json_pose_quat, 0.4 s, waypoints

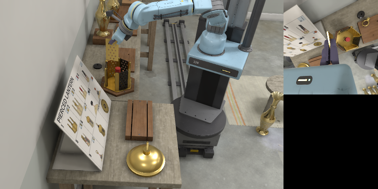R 647 -350 309, 14 -61 -78, -97 -23 1, 2. Base. Camera 1686 245 986, -71 -30 -63, -43 90 6
{"arm": {"position": [0.647, -0.350, 0.309], "rotation": [0.208, 0.739, -0.586, 0.258], "gripper": 0.002}, "base": [0.000, 0.000, 0.000]}

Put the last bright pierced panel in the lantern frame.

{"arm": {"position": [0.626, -0.369, 0.270], "rotation": [0.243, 0.652, -0.682, 0.226], "gripper": 0.000}}
